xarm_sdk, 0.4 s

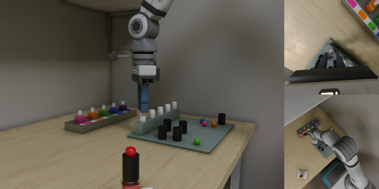R 588 -17 88, 0 0 -100, 68 -73 0, 26. Camera 239 583 225, 50 -85 -14, -86 -51 1
arm.set_servo_cartesian([587.9, -17.5, 88.0, -180.0, -0.2, 42.7])
arm.set_gripper_position(200)

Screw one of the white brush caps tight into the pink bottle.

arm.set_servo_cartesian([589.4, -18.6, 64.4, -180.0, -0.2, 42.7])
